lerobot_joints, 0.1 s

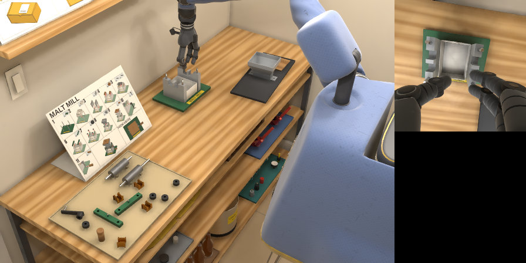R joints 117 45 -134 73 -72 23 -158, 886 -570 179, 2 -3 -100, 5 -100 3, 32, tips 0 -28 176, 15 27 178, -15 27 178. Torso joints 666. Base. Camera -146 1031 1297, 41 -67 -63, -85 -53 1
{"j1.pos": 117.0, "j2.pos": 44.8, "j3.pos": -134.0, "j4.pos": 73.1, "j5.pos": -71.7, "j6.pos": 22.7, "j7.pos": -157.7, "grip.pos": 21, "thumb_x.pos": 0.0, "thumb_y.pos": -28.0, "thumb_z.pos": 176.4, "index_x.pos": 15.2, "index_y.pos": 26.7, "index_z.pos": 177.7, "middle_x.pos": -15.2, "middle_y.pos": 27.1, "middle_z.pos": 177.7, "t1.pos": 666.3, "forward.pos": 0.0, "left.pos": 0.0, "turn_left.pos": 0.0}

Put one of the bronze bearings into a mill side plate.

{"j1.pos": 118.7, "j2.pos": 44.7, "j3.pos": -132.5, "j4.pos": 80.5, "j5.pos": -72.3, "j6.pos": 21.5, "j7.pos": -157.8, "grip.pos": 21, "thumb_x.pos": 0.0, "thumb_y.pos": -27.5, "thumb_z.pos": 176.5, "index_x.pos": 15.2, "index_y.pos": 26.8, "index_z.pos": 177.6, "middle_x.pos": -15.2, "middle_y.pos": 26.3, "middle_z.pos": 177.6, "t1.pos": 666.1, "forward.pos": 0.0, "left.pos": 0.0, "turn_left.pos": 0.0}
